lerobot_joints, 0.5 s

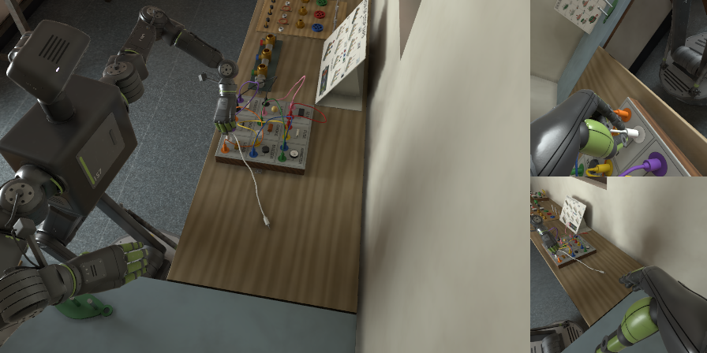R joints 72 74 -24 106 -52 98 -162, 323 -279 452, -31 38 -87, 77 64 1, 96, tips 15 -12 123, 21 106 124, 4 106 125, -13 107 122, -28 104 102. L joints 97 108 -120 111 121 -60 -107, 265 415 89, 23 0 -97, 0 100 0, 0, tips 15 -38 123, 16 -56 124, 6 -44 73, -10 -40 65, -21 -39 59. Torso joints 470. Base. Camera 722 -526 1247, -18 56 -81, 94 34 2
{"right_j1.pos": 71.9, "right_j2.pos": 73.6, "right_j3.pos": -24.1, "right_j4.pos": 105.6, "right_j5.pos": -52.4, "right_j6.pos": 97.9, "right_j7.pos": -162.3, "right_grip.pos": 100, "right_thumb_x.pos": 15.0, "right_thumb_y.pos": -12.1, "right_thumb_z.pos": 123.1, "right_index_x.pos": 21.1, "right_index_y.pos": 105.7, "right_index_z.pos": 124.2, "right_middle_x.pos": 4.0, "right_middle_y.pos": 106.3, "right_middle_z.pos": 125.3, "right_ring_x.pos": -12.5, "right_ring_y.pos": 106.7, "right_ring_z.pos": 121.6, "right_little_x.pos": -28.1, "right_little_y.pos": 104.4, "right_little_z.pos": 102.2, "left_j1.pos": 97.3, "left_j2.pos": 108.0, "left_j3.pos": -119.7, "left_j4.pos": 111.2, "left_j5.pos": 121.1, "left_j6.pos": -60.1, "left_j7.pos": -107.1, "left_grip.pos": 0, "left_thumb_x.pos": 15.1, "left_thumb_y.pos": -38.2, "left_thumb_z.pos": 123.3, "left_index_x.pos": 16.2, "left_index_y.pos": -55.8, "left_index_z.pos": 124.3, "left_middle_x.pos": 6.5, "left_middle_y.pos": -44.1, "left_middle_z.pos": 73.5, "left_ring_x.pos": -9.9, "left_ring_y.pos": -40.1, "left_ring_z.pos": 65.2, "left_little_x.pos": -21.3, "left_little_y.pos": -39.1, "left_little_z.pos": 59.0, "t1.pos": 469.5, "forward.pos": 0.0, "left.pos": 0.0, "turn_left.pos": 0.0}

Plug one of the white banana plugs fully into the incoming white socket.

{"right_j1.pos": 72.1, "right_j2.pos": 73.4, "right_j3.pos": -24.2, "right_j4.pos": 105.6, "right_j5.pos": -52.5, "right_j6.pos": 97.9, "right_j7.pos": -162.1, "right_grip.pos": 100, "right_thumb_x.pos": 14.9, "right_thumb_y.pos": -12.0, "right_thumb_z.pos": 123.1, "right_index_x.pos": 21.1, "right_index_y.pos": 105.6, "right_index_z.pos": 124.3, "right_middle_x.pos": 3.9, "right_middle_y.pos": 106.3, "right_middle_z.pos": 125.3, "right_ring_x.pos": -12.6, "right_ring_y.pos": 106.7, "right_ring_z.pos": 121.6, "right_little_x.pos": -28.2, "right_little_y.pos": 104.3, "right_little_z.pos": 102.2, "left_j1.pos": 96.8, "left_j2.pos": 106.7, "left_j3.pos": -122.4, "left_j4.pos": 109.8, "left_j5.pos": 121.9, "left_j6.pos": -57.5, "left_j7.pos": -109.4, "left_grip.pos": 0, "left_thumb_x.pos": 16.8, "left_thumb_y.pos": -54.5, "left_thumb_z.pos": 117.3, "left_index_x.pos": 19.2, "left_index_y.pos": -39.7, "left_index_z.pos": 118.5, "left_middle_x.pos": 6.5, "left_middle_y.pos": -44.0, "left_middle_z.pos": 67.9, "left_ring_x.pos": -9.8, "left_ring_y.pos": -40.4, "left_ring_z.pos": 59.6, "left_little_x.pos": -20.8, "left_little_y.pos": -39.1, "left_little_z.pos": 54.7, "t1.pos": 469.4, "forward.pos": 0.0, "left.pos": 0.1, "turn_left.pos": 0.0}
